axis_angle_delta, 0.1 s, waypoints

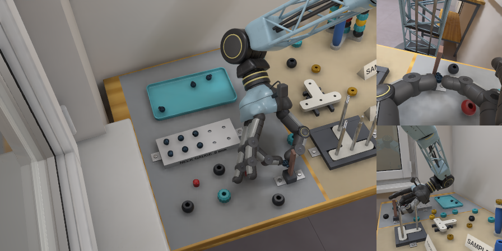R 499 207 832, -88 -9 -46, -18 97 15, 7, tips 0 -17 159, 30 95 176, 0 14 161, -30 105 172. Base. Camera -47 462 1715, 62 -6 -78, -19 -98 -8

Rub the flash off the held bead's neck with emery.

position: -0.1 0.0 0.7; rotation: 0.25 -0.93 0.26 0.2; gripper: 0.0; thumb: 0.0 1.1 -0.8; index: 0.0 0.0 0.0; middle: 0.0 -1.6 -0.8; ring: 0.0 0.4 -0.3
base: 0.0 0.0 0.0
